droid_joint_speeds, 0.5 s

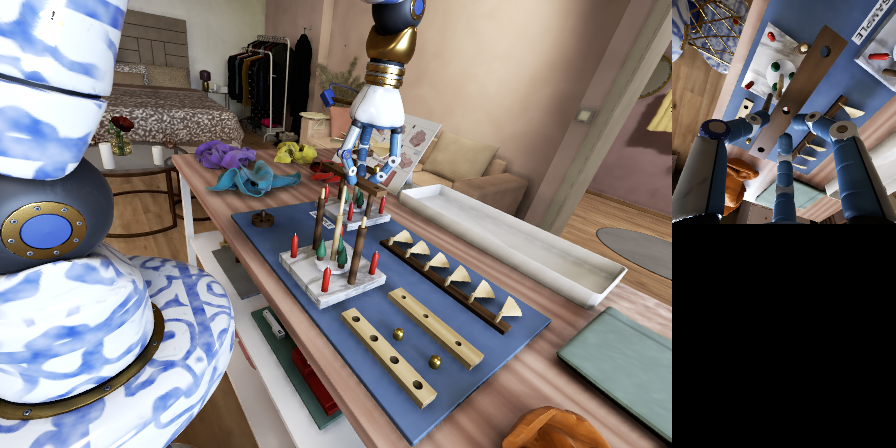R joints -16 14 -8 99 2 67 4, 481 67 236, -1 0 -100, 100 5 -1, 24, tips 0 -27 147, 17 9 145, -12 9 146. Torso joints 527. Base. Camera 129 -324 408, 54 70 -47, 82 -55 14

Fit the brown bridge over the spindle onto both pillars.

[0.02, 0.00, 0.00, 0.06, 0.04, 0.00, -0.01, 0.94, 0.000, 0.000, 0.000, 0.000, 0.000, 0.000, 0.000, 0.000, 0.000, 0.000, 0.000, 0.000, 0.000]
